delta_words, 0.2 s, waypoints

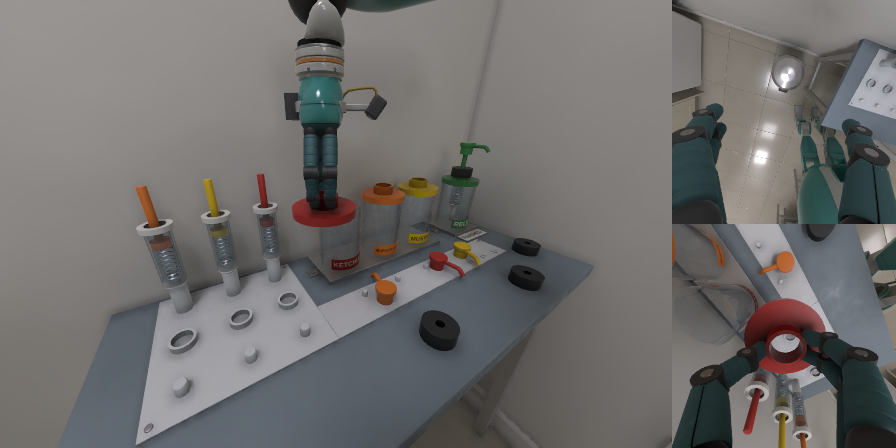R -19 96 328, 0 100 0, 1 0 -100, 34, tips 0 -25 144, 12 26 146, -12 26 146. L -475 -76 -24, 0 100 0, 71 0 70, 126, tips 0 75 145, 12 -74 147, -12 -74 147. Base. Head -45 24. Camera 293, 0 41 91, 100 0 0

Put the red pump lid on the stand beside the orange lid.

R right 13 up 20 away 47 tipaway 0 close 15t500535483i500469488m500471489 L right 0 B501500500 E501500
